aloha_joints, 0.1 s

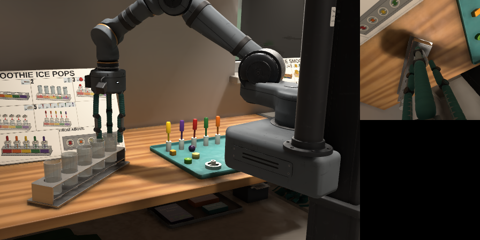R joints 11 -40 46 79 -18 66 13, 597 187 93, -1 0 -100, -4 -100 0, 53. Torso joints 698. Base. Camera -497 865 445, 73 -64 -23, -65 -76 2
[0.187, -0.698, 0.796, 1.373, -0.308, 1.151, 0.230, 0.41, 0.698, 0.000, 0.000, 0.000]

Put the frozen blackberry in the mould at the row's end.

[0.170, -0.667, 0.719, 1.352, -0.348, 1.270, 0.173, 0.33, 0.698, 0.000, 0.000, 0.000]
